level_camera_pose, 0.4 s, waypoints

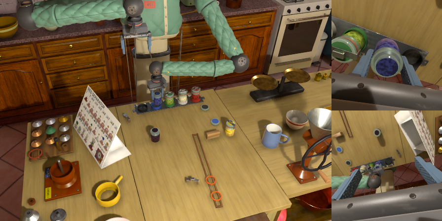R -140 720 1287, 0 100 0, -98 0 -22, 110. L -59 1191 1536, 0 100 0, -92 0 -40, 53. Base. Camera 1297, 0 65 76, 100 0 0
R465680572500600500402500478110 L485798634500600500408500460053 B500500500

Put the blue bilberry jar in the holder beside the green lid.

L485800634500600500410500456043
